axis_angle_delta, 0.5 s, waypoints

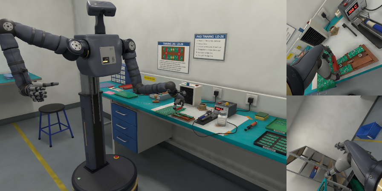R 279 -478 360, 79 59 15, 60 -80 -2, 96, tips 15 -12 123, 21 106 124, 4 106 125, -13 107 122, -28 104 102. L 456 367 63, -8 6 -100, -5 -100 -6, 38, tips 15 -10 117, 15 -82 117, 7 -45 63, -10 -43 56, -22 -42 51. Base. Camera 1207 -884 579, -64 72 -28, 75 66 -1

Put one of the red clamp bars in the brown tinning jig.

right position: 0.0 0.0 0.0
left position: 0.0 -0.6 -1.0; rotation: -0.09 0.91 0.41 2.5; gripper: 2.2; thumb: 0.2 -1.6 -0.2; index: 0.2 1.4 -0.3; middle: 0.0 0.0 0.0; ring: 0.0 0.0 0.0; little: 0.1 0.1 0.1
base: 0.0 0.0 0.0
